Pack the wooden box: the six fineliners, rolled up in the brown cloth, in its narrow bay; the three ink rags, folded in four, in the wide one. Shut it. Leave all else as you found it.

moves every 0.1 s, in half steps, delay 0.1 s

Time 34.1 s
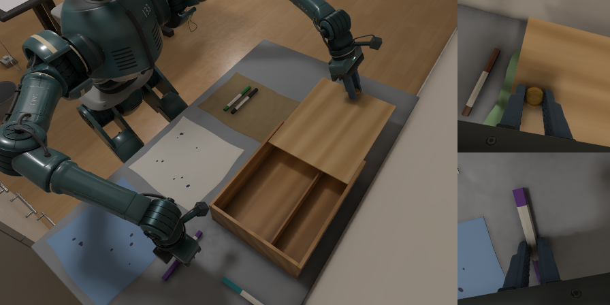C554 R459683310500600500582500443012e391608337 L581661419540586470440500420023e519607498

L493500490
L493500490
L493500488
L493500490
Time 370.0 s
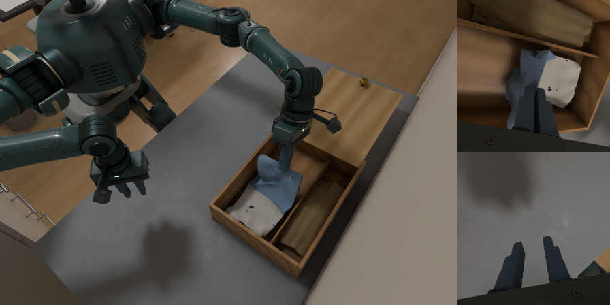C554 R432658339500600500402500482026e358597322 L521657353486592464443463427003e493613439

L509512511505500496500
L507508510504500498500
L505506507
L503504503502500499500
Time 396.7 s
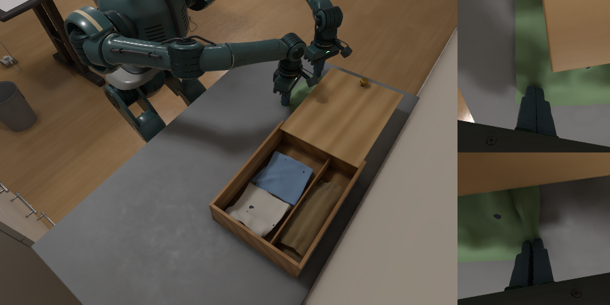C554 R533684437500600500448500415003e464615409 L564682467500600500413500451000e539617537

R501506502504502498500 L500496500500494500529
R504504505507506497500 L498494501500486500500
R506502508509508496500 L498492501500482500500
R508500508511510495500 L499492503500480500500
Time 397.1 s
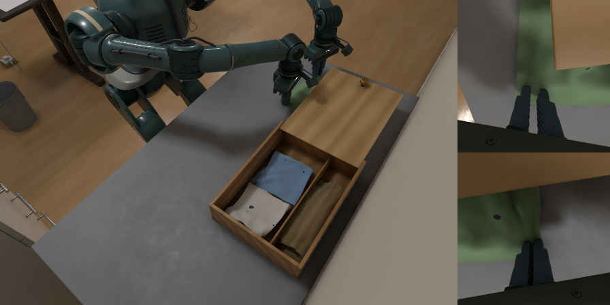C554 R534684437502600503446503416003e463615408 L563681467500600500416500446015e539617537

R508498508510512493500 L499490503500480500500
R508494508510510493500 L498490501500480500500
R505494507509508496500 L498492501500484500500
R505496502505506498500 L498494501500488500500
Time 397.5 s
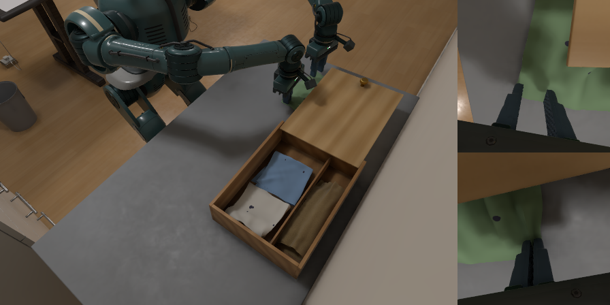C554 R535683439506599510440512421003e462616406 L563678467500600500425500434029e539616538

R503498503504504498500
R501500502
hold
hold
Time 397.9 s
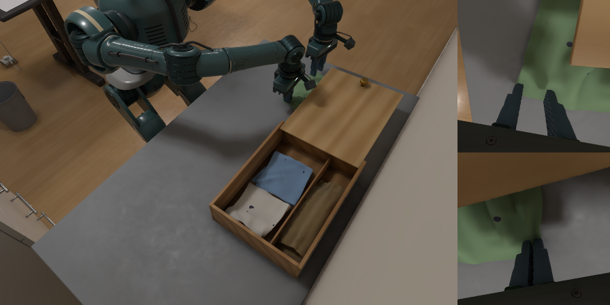C554 R535682439507599512438514423003e462616405 L563678467500600500427500431029e539615538

L498508501500504500500
L496514502500508500500
L497518503500508500500
L496516502500508500500
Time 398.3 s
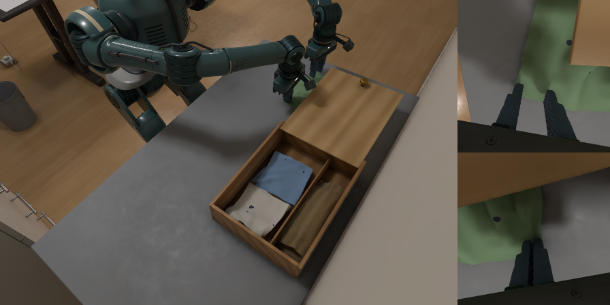C554 R535682439507599512438514423003e462616405 L563680468500600500425500434029e539616538

L498510501
hold
hold
L500502500
L500504500
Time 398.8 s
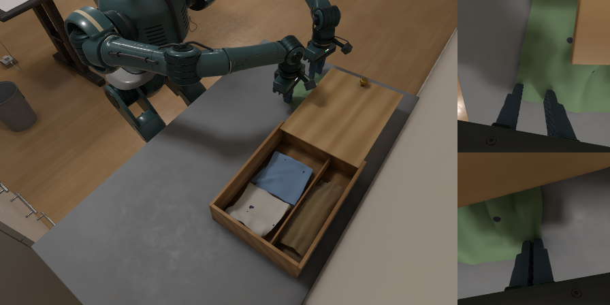C554 R535682439507599512438514423003e462616405 L562682468500600500423500436029e539617538

L500506500
L500508500
L500508500
L500508500
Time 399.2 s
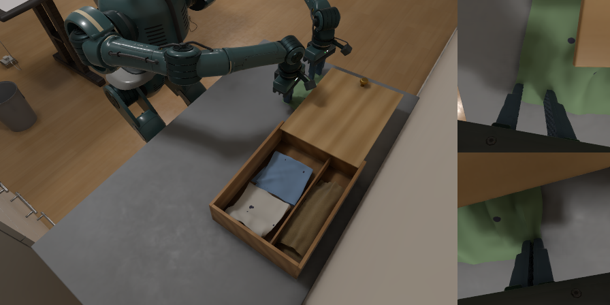C554 R535682439507599512438514423003e462616405 L562683468500600500423500436029e539617538

L500510500
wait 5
L498508501
hold
hold
L500508500500502500490
L500508500500502500490
L500510500500500500490
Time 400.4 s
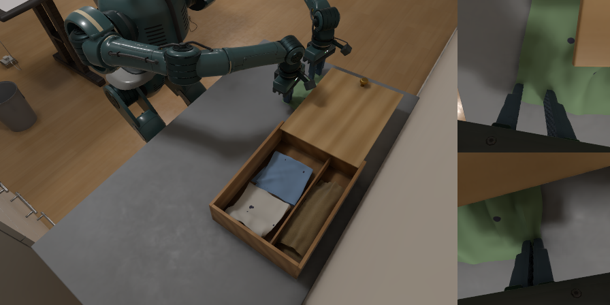C554 R535682439507599512438514423003e462616405 L562683468500600500423500436028e539617538

L499510503500500500490
L499508503500500500491
L499508503503500501495
L501510502503500501495
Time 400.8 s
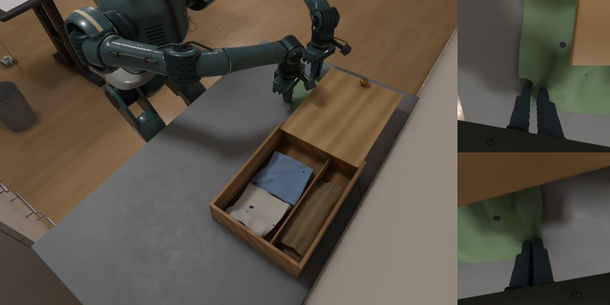C554 R535682439507599512438514423003e462616405 L562683467500600499423500437010e539618539

hold
L499510503500500500500
hold
hold
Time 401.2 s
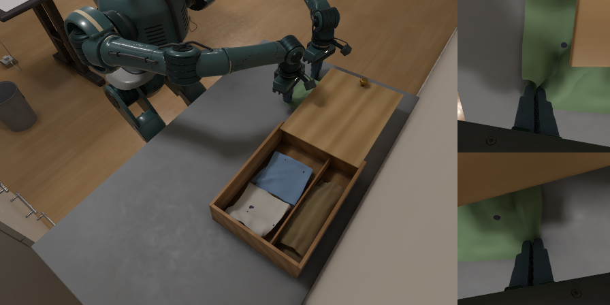C554 R535682439507599512438514423003e462616405 L562683467500600500423500436003e539618538

L501508502
hold
hold
L499510503
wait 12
L501508502
hold
L499510503
hold
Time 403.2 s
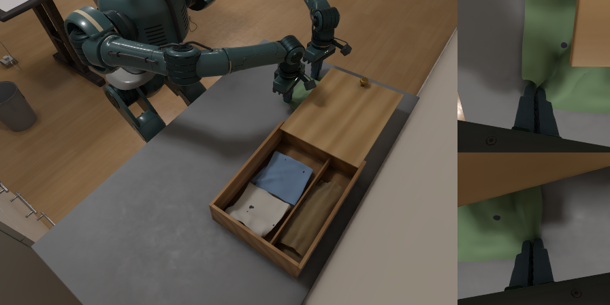C554 R535682439507599512438514423003e462616405 L562683467500600499423500436003e539618538

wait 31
R496496502496500502500 L496504506499496503500
R491490504493500503500 L491498509498494505500
R482486508490498502500 L485490511496492506500
R474486510492498501500 L478482514496492506500
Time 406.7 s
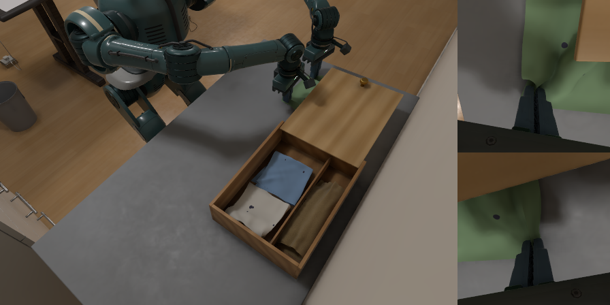C554 R534681440506599510438512422003e462614405 L561683468499600498424498435002e539618540

R467486510495498502500 L472480515495492504500
R464486512497498503500 L466484517497494503500
R460488513498498501500 L462488519499496503500
R458488514498496501500 L460488518500496500500
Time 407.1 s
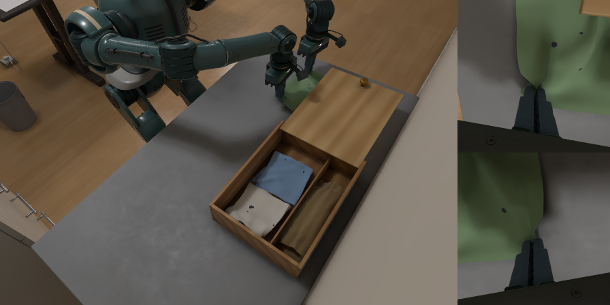C554 R528678442505600505439507421003e460610402 L555679471495600495428493431003e538617546

R457486512 L458488519500496500500
R457484512501498502500 L457486517
R458482510501498502500 L458484514502498499500
R459480505501496502500 L457482512502498499500
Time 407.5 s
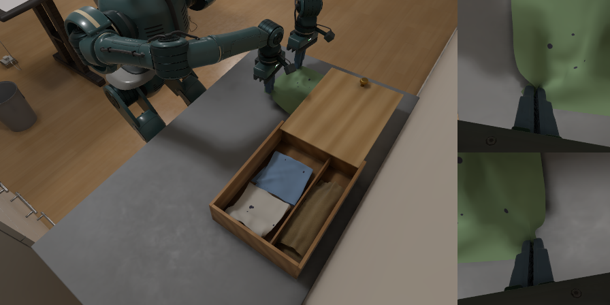C554 R519675445505600505441507420003e457605398 L546676475495600494430493429003e536616552

R459480505 L458480510501498502500
R459480505500498500500 L458480510501498502500
R459478505498498501500 L460478509502498499500
R460476504 L460476509502498499500
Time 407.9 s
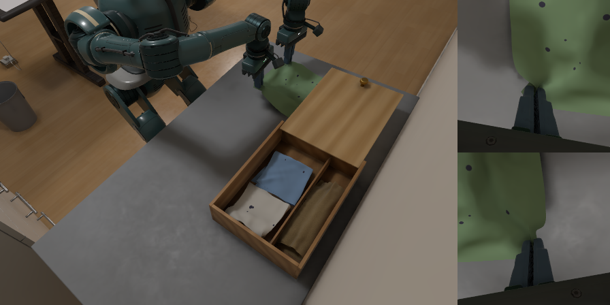C554 R510671447505600505442507419003e452601393 L537672477495600495431493428003e535615555

R461474502501498502500 L459476507500498500500
R464474498501496502500 L460476504500498500500e497484503
R467470495 L465472500
R470466491 L468468497502498499500
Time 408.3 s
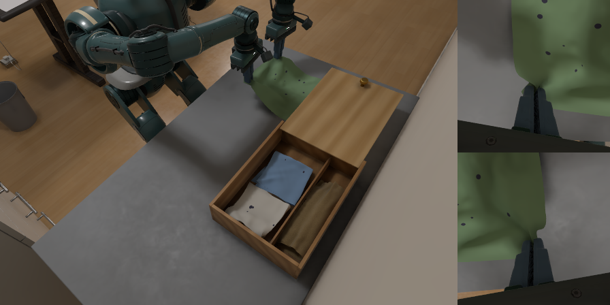C554 R502666447505600505443507418003e448596390 L528667478495600494432493427003e534613556

R474464490 L471464493
R475464487 L474462490
R475464487500498500500 L474462490501500502500
R475464487 L474462490
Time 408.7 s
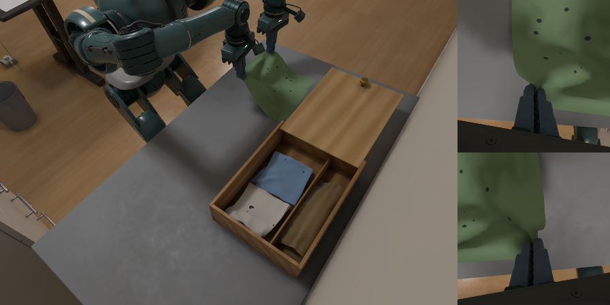C554 R496658445505600505444507418003e443592386 L522660477496600495433493426003e535610554

R475462487498498501500 L475460489
R475462487 L475460487502500499500
R478464486 L476460486
R480462485 L478460486500498500500
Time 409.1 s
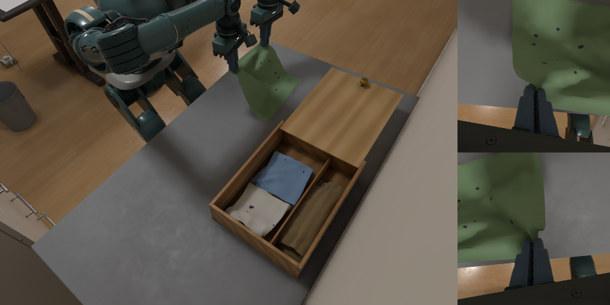C554 R491650442505600505445507417003e437588383 L516651474495600495434493426003e535606550

R482462484 L482460484
R483460481 L484458483e498470475
R485460480 L485458480
R487460482 L487458480
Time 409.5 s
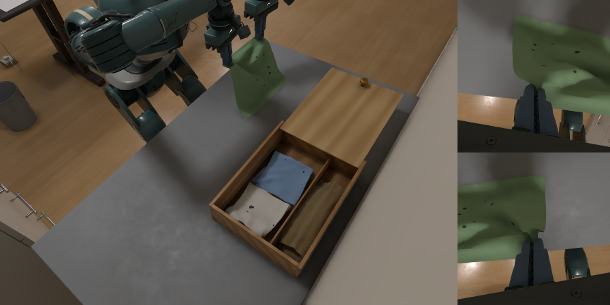C554 R487641439505600505445507417003e432585381 L512643471495600494434493425003e535600545

R487460482500498500500 L487458480
R486462482 L486458482
R483460486 L485458485
R481460491 L482458488
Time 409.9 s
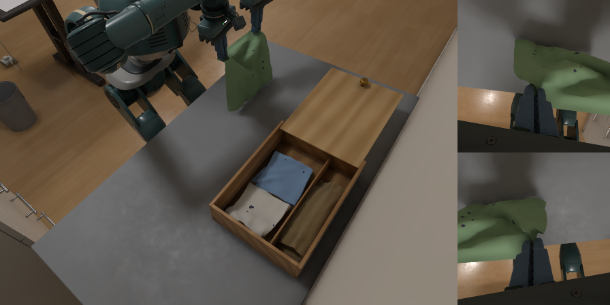C554 R484633435505600505445507417003e427583379 L508634467495600495434493425002e535595539

R478462494 L477460493
R475464498e477480502 L476462495
R478468499 L478466499
R480472500 L481472502
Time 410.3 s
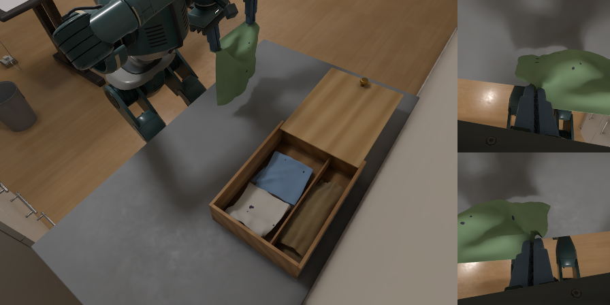C554 R479624434505600505445507417003e422579379 L504625465495600495434493425002e533590535

R485480500 L485478500
R489486500 L489484500
R494492501
L498498501
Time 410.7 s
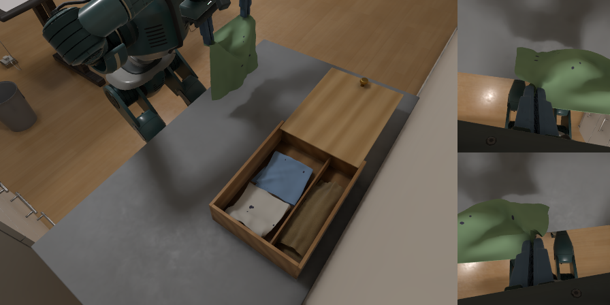C554 R476620434505600505445507417003e419577379 L500620465495600495434493425002e532587534

hold
hold
hold
hold
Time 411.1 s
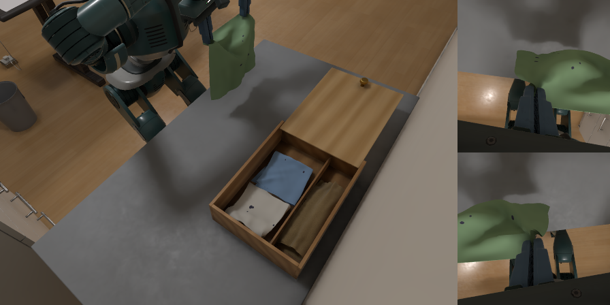C554 R476619434505600505445507417003e419577379 L500619465495600495434493425002e532587534

hold
hold
hold
hold
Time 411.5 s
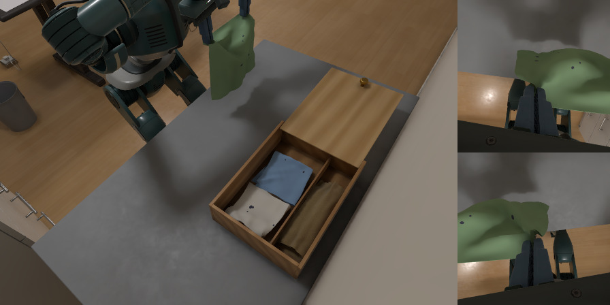C554 R476619434505600505445507417003e419577379 L500619465495600495434493425002e532587534

hold
hold
hold
hold
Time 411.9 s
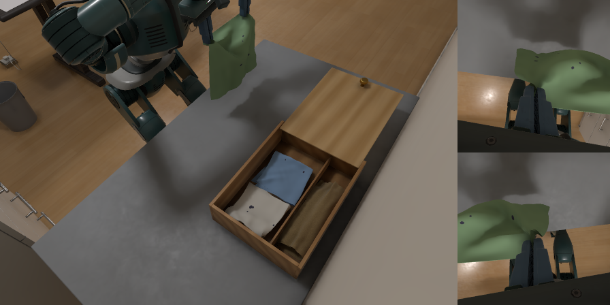C554 R476619434505600505445507417003e419577379 L500619465495600495434493425002e532587534

hold
hold
hold
hold
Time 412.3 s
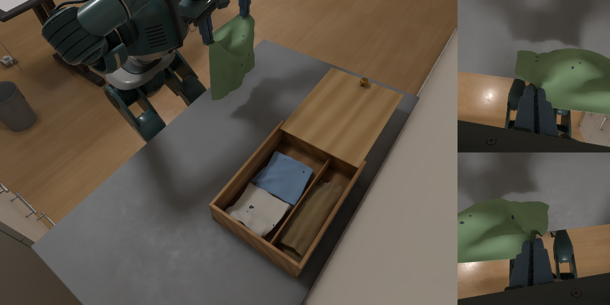C554 R476619434505600505445507417003e419577379 L500619465495600495434493425002e532587534

hold
hold
hold
hold
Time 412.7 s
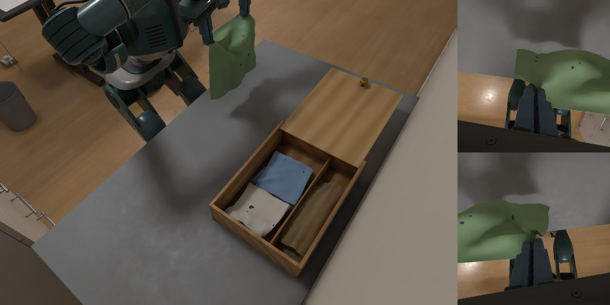C554 R476619434505600505445507417003e419577379 L500619465495600495434493425002e532587534

hold
hold
hold
hold
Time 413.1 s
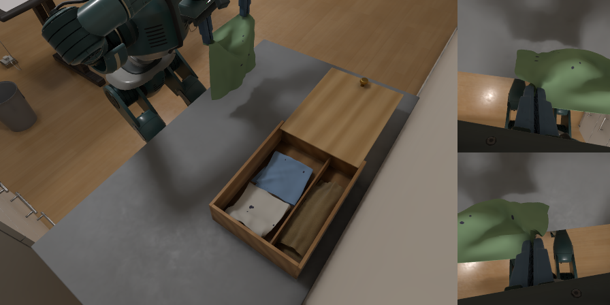C554 R476619434505600505445507417003e419577379 L500619465495600495434493425002e532587534

hold
R496506502 L496504502
R491510504 L489508505
R486516508501500502500 L484514509
R483520510 L481518511
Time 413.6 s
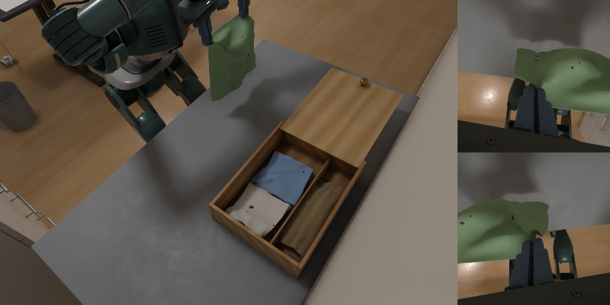C554 R475620434505600505445507417003e419578379 L499620466495600495434493425002e532587534

R483524510 L481522511500502500500
R484526509 L484524507e500500504
R490528507 L489526505
R495528502 L495528502
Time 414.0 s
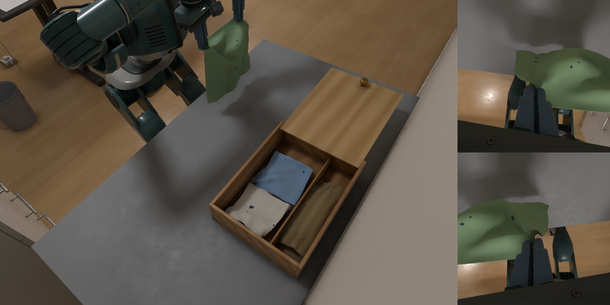C554 R471625436504600505445507417003e418579378 L495625468495600495434493426002e533588535

R501526497 L503526497
R508522492 L511520491
R516518486 L518518487
R521516482 L521516484
